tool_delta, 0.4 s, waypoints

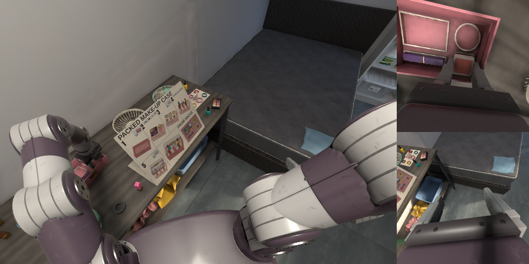R 357 527 280, 11 65 76, 99 0 -14, 94. L -493 748 413, -17 98 6, 36 0 93, 43. Base. Head -12 51. Camera 789, 0 78 62, 100 0 0

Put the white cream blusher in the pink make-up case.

R500500500 L498501511499500500490 B500500500
